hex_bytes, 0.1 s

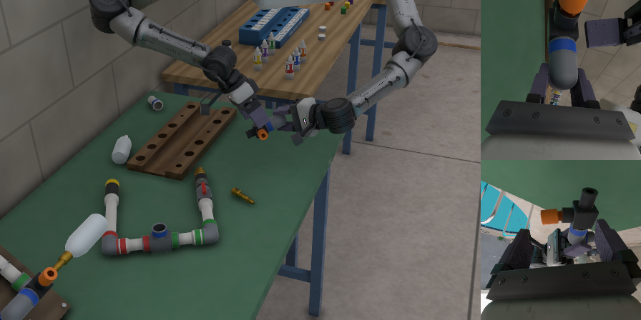R 21 758 1411, 51 86 -6, -30 25 92, 94. L 93 793 1462, -83 29 48, -24 -96 15, 35. Base. Camera 1730, -1 53 84, 100 3 0

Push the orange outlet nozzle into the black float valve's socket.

82784782B8657BD8D9004800800800800800800FFF800800800
